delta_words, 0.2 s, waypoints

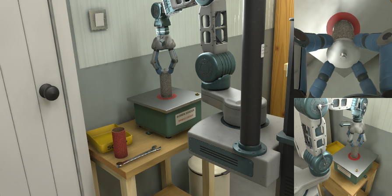R 62 285 1311, 0 100 0, -64 0 77, 51, tips 0 -34 157, 36 0 157, 0 35 158, -34 0 157. Camera 566, -2 30 95, 100 8 0

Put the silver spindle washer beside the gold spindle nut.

R up 9 close 15t500510496i484500494m500484494r515500494
